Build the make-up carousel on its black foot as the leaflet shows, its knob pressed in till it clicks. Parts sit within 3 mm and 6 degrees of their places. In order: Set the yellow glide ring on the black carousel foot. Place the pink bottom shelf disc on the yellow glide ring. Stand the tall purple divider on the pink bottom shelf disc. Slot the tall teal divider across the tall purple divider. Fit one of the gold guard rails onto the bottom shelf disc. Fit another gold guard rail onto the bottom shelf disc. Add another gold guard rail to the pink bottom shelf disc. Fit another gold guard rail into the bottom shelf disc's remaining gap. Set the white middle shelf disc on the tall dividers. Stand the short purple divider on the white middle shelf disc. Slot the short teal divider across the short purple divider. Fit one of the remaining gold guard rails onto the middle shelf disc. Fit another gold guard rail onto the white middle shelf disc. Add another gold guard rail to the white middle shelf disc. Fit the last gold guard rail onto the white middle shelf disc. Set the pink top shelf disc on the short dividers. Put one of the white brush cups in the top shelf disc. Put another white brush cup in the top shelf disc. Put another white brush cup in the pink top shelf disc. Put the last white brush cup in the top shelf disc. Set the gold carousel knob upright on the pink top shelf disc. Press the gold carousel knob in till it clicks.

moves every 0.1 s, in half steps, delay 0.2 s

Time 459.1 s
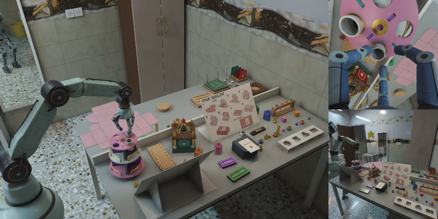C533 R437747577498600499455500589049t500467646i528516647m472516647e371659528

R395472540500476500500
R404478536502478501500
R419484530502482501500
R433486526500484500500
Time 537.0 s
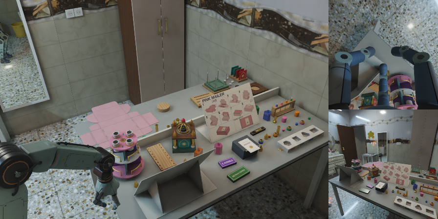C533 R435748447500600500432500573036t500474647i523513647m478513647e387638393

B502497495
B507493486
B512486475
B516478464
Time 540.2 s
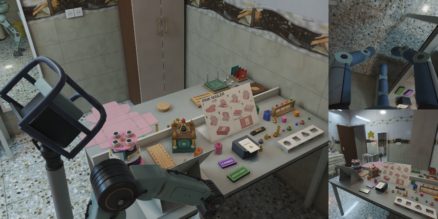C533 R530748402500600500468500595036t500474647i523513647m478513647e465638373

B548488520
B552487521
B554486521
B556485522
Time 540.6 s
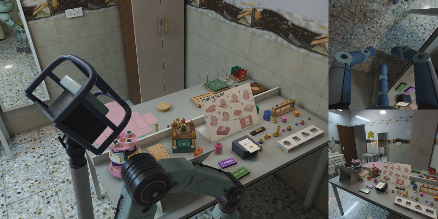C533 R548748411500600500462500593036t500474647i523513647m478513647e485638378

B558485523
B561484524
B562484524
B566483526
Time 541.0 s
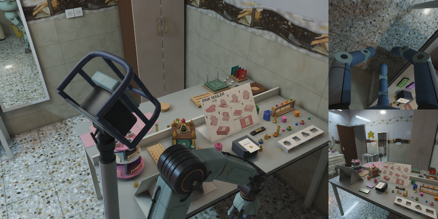C533 R570748423500600500456500590036t500474647i523513647m478513647e509638385

B567483527
B567483527
B568483527
B570482528
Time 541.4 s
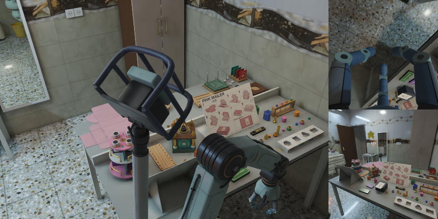C533 R594748438500600500449500586036t500474647i523513647m478513647e536638396

B570482528
B571482528
B573482529
B573482529
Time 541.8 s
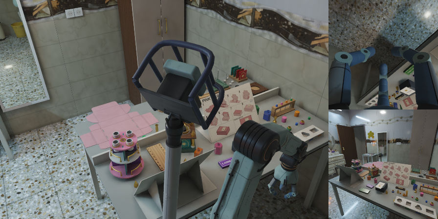C533 R618749457500600500442500581036t500474647i523513647m478513647e564638410

B572482528
B573482528
B572482529
B572482529
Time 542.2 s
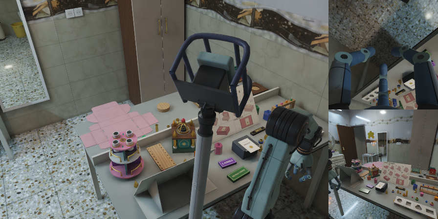C533 R642749479500600500435500576036t500474647i523513647m478513647e592638427

B572481529
B571482528
B569482527
B568483527
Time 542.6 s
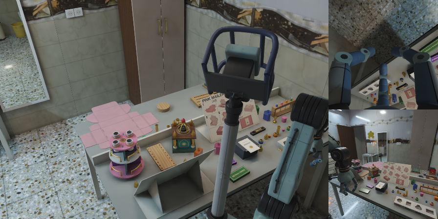C533 R663748502500600500428500570036t500474647i523513647m478513647e618638446

B567483527
B566483526
B562484524
B562484524
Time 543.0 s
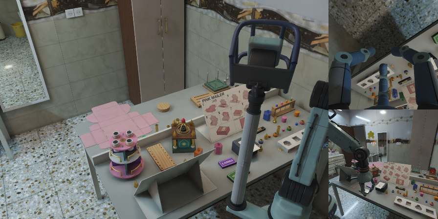C533 R681748526500600500423500564036t500474647i523513647m478513647e641638467

B559485524
B557485523
B554486521
B551487520
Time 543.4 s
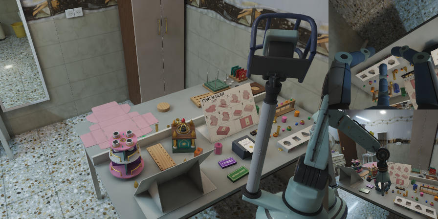C533 R696749549500600500418500558036t500474647i523513647m478513647e660638486

B548488519
B545488518
B543488518
B540489516
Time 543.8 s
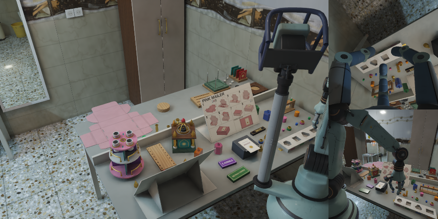C533 R707749569500600500415500552036t500474647i523513647m478513647e675638504

B537490515
B533492513
B530492512
B527493510
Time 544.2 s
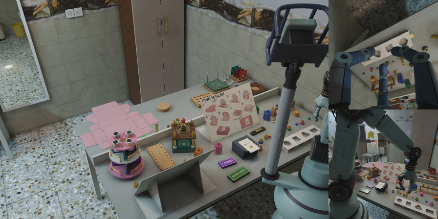C533 R715749586500600500412500548036t500474647i523513647m478513647e686638519

B523494509
B519495508
B516495507
B512496505
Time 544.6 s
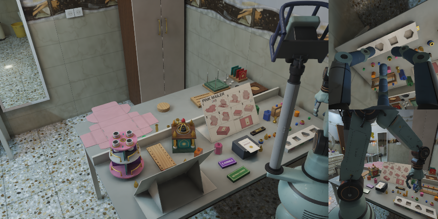C533 R719749597500600500411500545036t500474647i523513647m478513647e693638529

B508498503
B505499502
hold
hold
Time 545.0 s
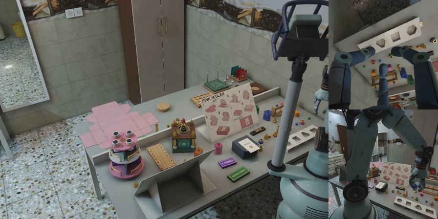C533 R722749602500600500410500543036t500474647i523513647m478513647e696638534

hold
R490512517503502504500
R479526541506506506500
R470540561509508509500
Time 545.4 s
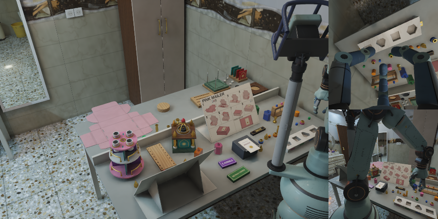C533 R721748602500600500410500543036t500474647i523513647m478513647e696638535

R462548573509510512500
R457556581511512513500
R454560591513512514500
R453562593514512517500
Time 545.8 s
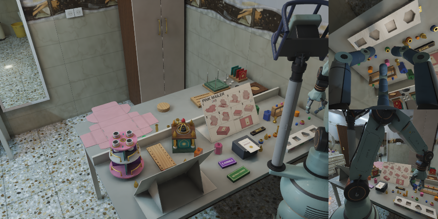C533 R715756614493600505413492548036t500474647i523513647m478513647e699641545

R451560592514512517500
R455558589514512517500
R456556583512512516500
R460550576510510515500
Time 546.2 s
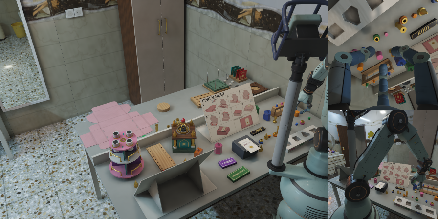C533 R704770634483597514419478555036t500474647i522513647m477513647e700651562

R465544567509508512500
R471538560509508512500
R474532550508508511500
R480526539507506508500
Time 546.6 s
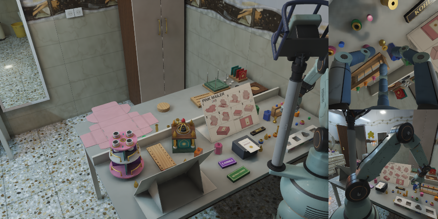C533 R694781651474594522427466559036t500474647i522513647m477513647e700662575

R486520529506504506500
R491510516
R497502505
hold
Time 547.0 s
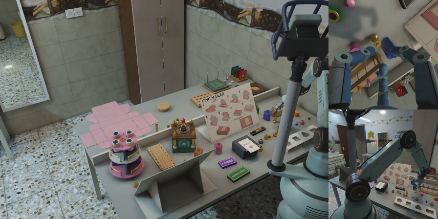C533 R689787660469591527432459560036t500474647i522513647m477513647e700669582

hold
R499520506
R498542515
R496554519
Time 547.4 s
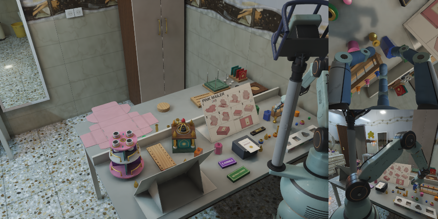C533 R689787661469591528432458560036t500474647i522513647m477513647e700670582

R497558517
R498554508
R499548502500500500500
R501538498
